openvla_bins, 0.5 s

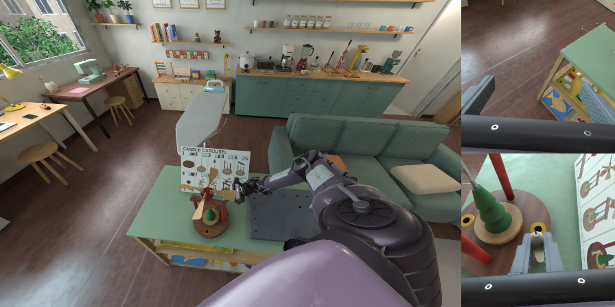R -36 255 866, -80 45 38, -4 -68 73, 13. L -420 486 244, -46 -8 88, 78 -51 36, 110. Base. Head -34 43. Camera 874, 1 -73 -69

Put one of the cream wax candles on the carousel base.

85 132 130 128 127 128 0 128 128 128 128 128 128 255 128 128 128 128 128
